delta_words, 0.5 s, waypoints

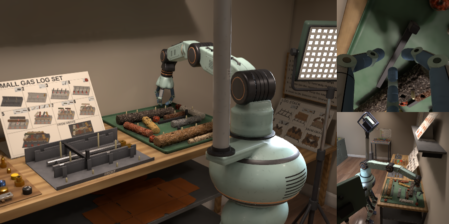R -15 581 2020, -12 99 7, 67 13 -73, 32, tips 0 -24 146, 21 12 146, -21 12 147. Base. Camera 636, 1 30 95, 100 -3 0

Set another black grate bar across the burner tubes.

R left 7 down 23 near 20 ccw 6 tipright 3 close 1t500501500i500500500m501500500 B500500500
